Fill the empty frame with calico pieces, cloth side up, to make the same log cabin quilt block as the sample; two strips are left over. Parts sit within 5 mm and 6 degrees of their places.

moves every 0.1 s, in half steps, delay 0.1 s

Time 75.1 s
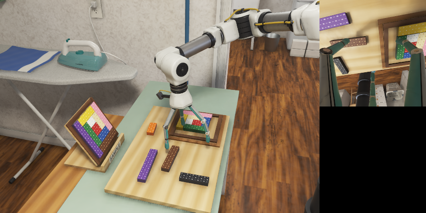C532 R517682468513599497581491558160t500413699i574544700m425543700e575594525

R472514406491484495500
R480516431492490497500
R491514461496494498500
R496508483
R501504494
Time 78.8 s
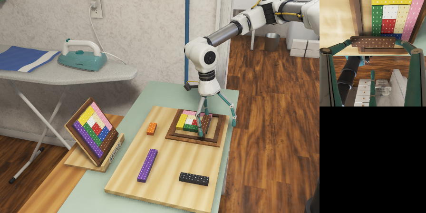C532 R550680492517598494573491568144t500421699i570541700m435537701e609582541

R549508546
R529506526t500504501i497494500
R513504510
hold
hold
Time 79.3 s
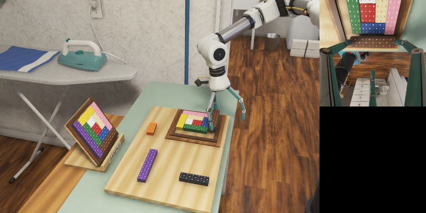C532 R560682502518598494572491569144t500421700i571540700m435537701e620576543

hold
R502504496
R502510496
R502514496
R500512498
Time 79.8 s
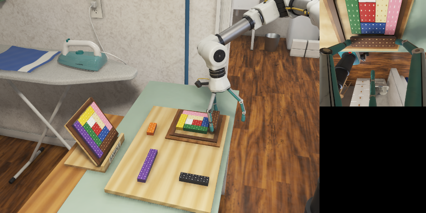C532 R560684502518598494572491569144t500421700i571540699m435537701e620577543

R496510498
R494508499
R496508500t500503501i495496502
R500510500
R502508498
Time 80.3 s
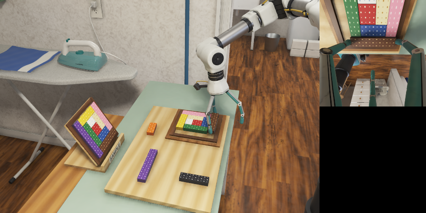C532 R559686502518598494572491569144t500421700i570541700m435537701e619578543

R502506498
R502504498
hold
Ri497494501
hold
hold
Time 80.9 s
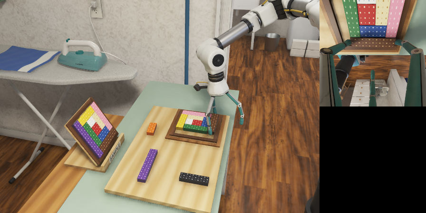C532 R559687502518598496572490569143t500420700i569541700m435537701e618579542

R502502498498502498500
R502504498500502498500
R502504498500500498500
R502502498500500498500
hold
hold
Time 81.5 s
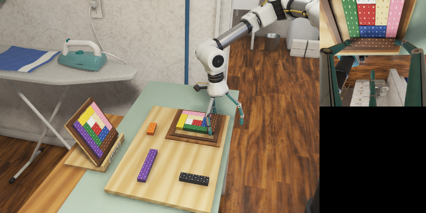C532 R559688502518598497572488568144t500420700i569540700m435537701e617580542

hold
R504502499t499501500i500496501m498501500
Rt500489497i510503497m487507496
Rt500477494i525513491m472516490
Rt500463486i528516489m464521484
Rt500468486i527517485m471517485
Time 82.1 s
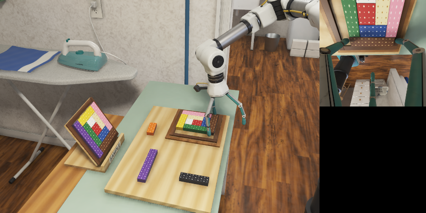C532 R559688502519598497572488568175t500401695i587549694m414549694e617580542

Rt500480490
Rt500487493
R500496496i503502498
hold
R502494498t500507503i494497504m506497503
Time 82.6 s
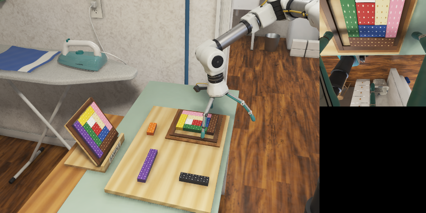C532 R559688502519598496572489568175t500375683i607562682m393562682e617580542

R502490498t500513507i489494508m510494507
R500482496t500513507m511494508
R499474494t500510506i492495506m509494507
R488470484t500505504i495497504m505497504
R470468470t500504503i495497504m504498503
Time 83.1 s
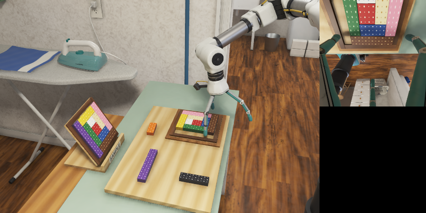C532 R559685501519598496572489568175t500392692i594554692m406554692e617579542

R447474453500498502500t500504503i496498503m503498503e451516492
R429482437t500501500i499499500m501500500
R420490428500498502500t500505502i494497502m505497502
R415496421t500501501i499500501m502499501
R413498419500498502500t500502501i497498502m503498502
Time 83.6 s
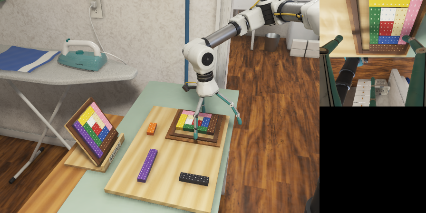C532 R545681490518598496572490569175t500397695i588551695m411552694e606583540

R413498419t500502500i498498501m503498501
R413496421500498504500t500499500i501500500m499501500
R413496421t500501501i499499501m500500501
R413496421t500502501i497499501m501499501
R413498421502498502500t500499500i502501499m499500500
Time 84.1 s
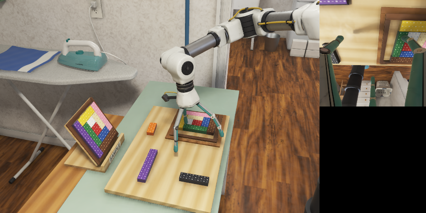C532 R523681470517598496571491570175t500399696i586550697m412551696e580594527

R413498419501498504500
R415500419
R415504421500498504500i501501500
R417508423
R428514432500498504500
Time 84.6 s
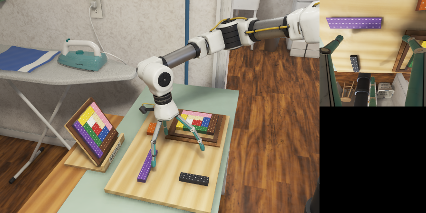C532 R505682454516599496570492571175t500396696i590552695m411552696e564597514

R444516447
R464514465
R484510482
R495506493
hold
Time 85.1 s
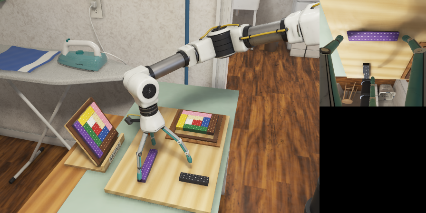C532 R495686445515599496570492571175t500396696i590552695m410552696e554600502

hold
hold
R500504500
R500510500
R500518500500502500500
R500520500t500504502i497498502m502499502
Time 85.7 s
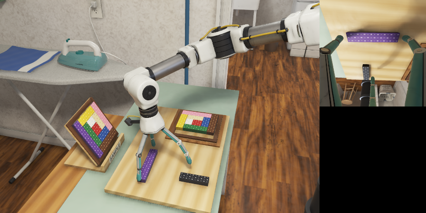C532 R494688446515599496570493571175t500396696i590552695m410552696e554601502

R500516500t500506503i492495504m507496504
R500510498t500506503i495497503m505497503
Rt500505502i496498502m505497502
Rt500499500i501501500m504498501
R502500498
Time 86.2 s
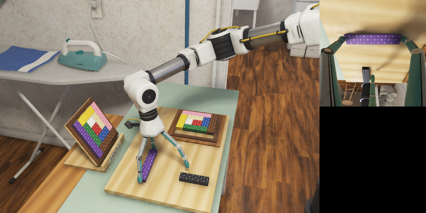C532 R494690446514599496571493571175t500401698i586550698m418547699e554602501

Rt500505501i494496502m506497502
Rt500507502i492495503m506497502
hold
Ri495494503
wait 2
R502492498i496493502
R502486498
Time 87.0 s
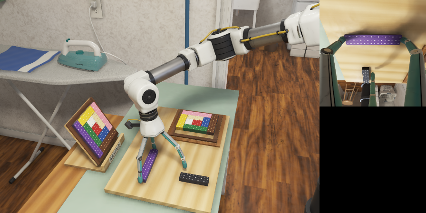C532 R494690446514599496571493571175t500403698i584551699m424544701e554602501

R502476500500498500500
R506466503500496500500
R511460511500488500500
R519458523500480500500
R528464536500470500500
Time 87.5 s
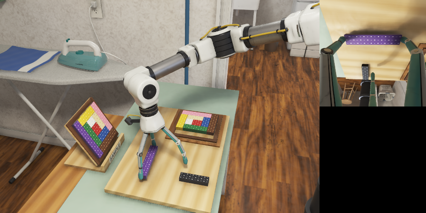C532 R495685447515599496568493573175t500402698i584550699m424544701e555600503

R535470543500462500500
R538480549500458500500
R540488551500456500500
R540496551500456498500
R540498551500456498500
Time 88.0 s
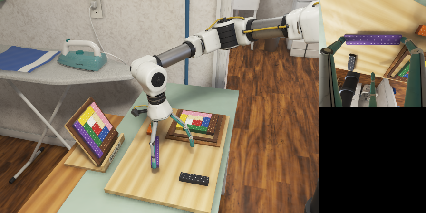C532 R502680457514599500545493589175t500402698i584550699m424544701e560595512

R540498551500456498500
R540496553500456500500
R540496551500456500500
R540496551500456500500e540478537
R540498551500456500500
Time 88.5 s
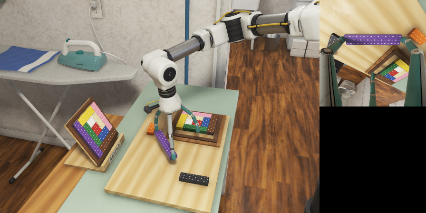C532 R511680470514599505512493599175t500402698i584550699m424544701e569592521

R540498551500458500500
R542498552500458500500
R540498551500456498500
R540498551500456498500
R540498551500456500500
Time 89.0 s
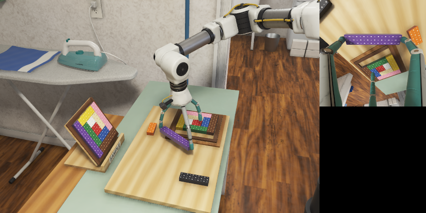C532 R519680482511599509478493597175t500402698i584550699m424544701e579588529

R542498552500456500500
R542498552500456500500
R540502551500458500500
R536504549500460500500
R529506538500468500500
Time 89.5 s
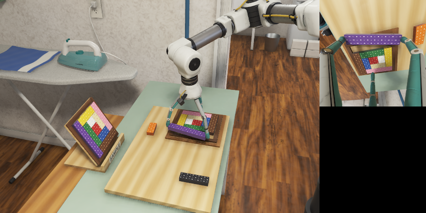C532 R529681496507599513443494582175t500402698i584550699m424544701e594583537

R523506527502476500500
R514506514502486500500
R507504505
hold
hold
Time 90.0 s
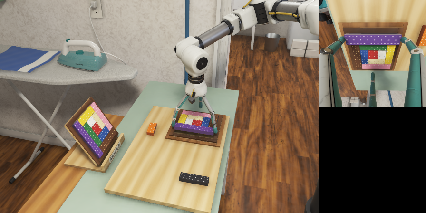C532 R532682501505599514432493573175t500402698i584550699m424544701e598582538

hold
R500502496
R499508496
R500512498
R502512498
R504510500500498500500
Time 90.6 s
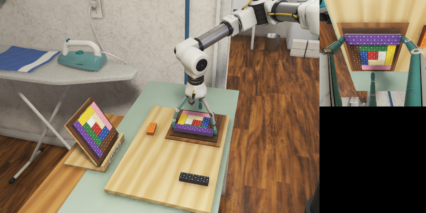C532 R532684501505599514432493573175t500402698i584550699m424544701e597583538

R504508502
R502508502
R502508500
R502508498
R500506498
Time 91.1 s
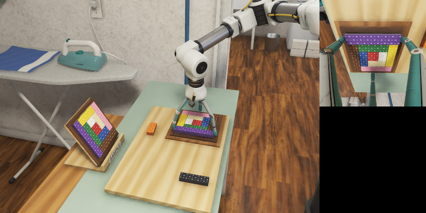C532 R532687502505599514431493572175t500402698i584550699m424544701e597584538

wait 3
R502498498
hold
R502500498
hold
hold
Rt500503501i498497501
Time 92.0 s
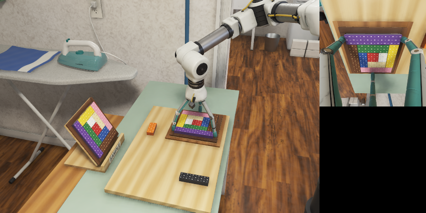C532 R532688502505599514432493573175t500402698i584550698m424544701e598584538

Rt500499500i499500500
Rt500499499i501500499m499501500
Rt500498499i501501499m498501500
R502498498t500498499i502501499m497501500
Rt500497499i503502499m497501500
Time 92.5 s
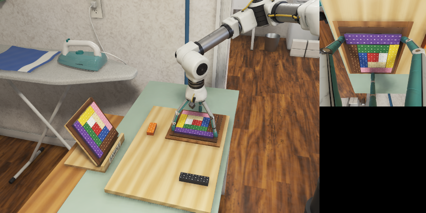C532 R532688502505599514431493572175t500400697i586551697m422545701e598584538

Rt500498499i504502498m498501500
Rt500500499
Rt500501500
Rt500499500i500499500m493504496
Rm492505495
hold
Rm496502497
Rm498501499
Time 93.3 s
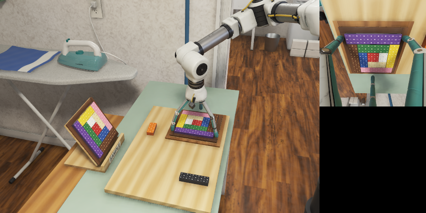C532 R532688502505599514431493573175t500397696i589552696m412551697e597584538

hold
hold
R502486498
R502472498
R500448498
R500430496
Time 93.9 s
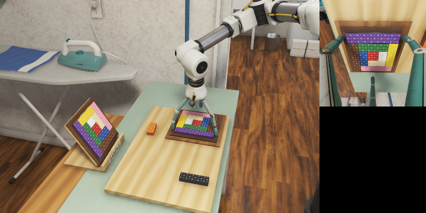C532 R532684502505599514431493572175t500397696i589552696m411552696e598582538

R500412496
R502404498
R502404498
R502412498
R502432498t500499499
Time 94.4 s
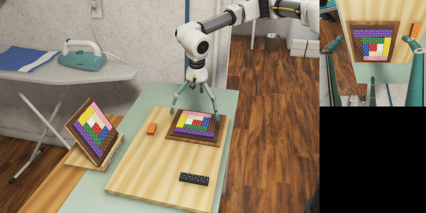C532 R532666502505599514431493572175t500397696i589552696m411552696e601578540

R500452498
R502474496
hold
R502494498
hold
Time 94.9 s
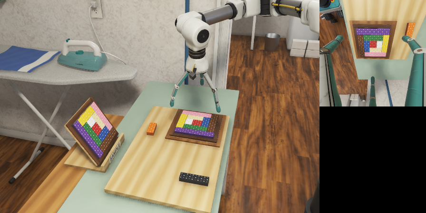C532 R532658502505599514431493572175t500396695i589552696m411552696e602575540

hold
hold
hold
hold
hold
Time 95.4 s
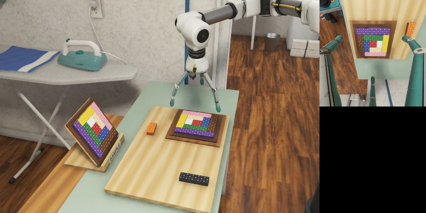C532 R532658502505599514431493573175t500396695i589552696m411552696e602575540

hold
hold
hold
hold
hold
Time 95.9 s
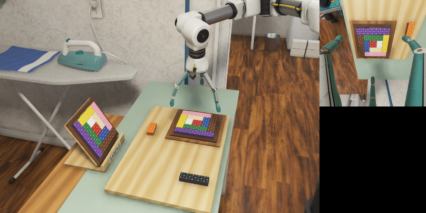C532 R532658502505599514431493573175t500396695i589552696m411552696e602575540

done
